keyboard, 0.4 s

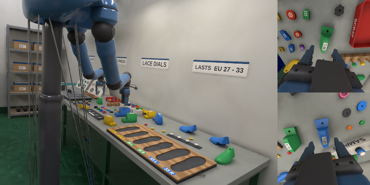R -91 325 1509, 0 100 0, -39 0 92, 69. L -371 325 1883, 0 100 0, 93 0 36, 64. Base. Camera 436, 1 15 99, 100 -9 0

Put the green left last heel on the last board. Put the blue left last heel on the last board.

R> f9 L> f9
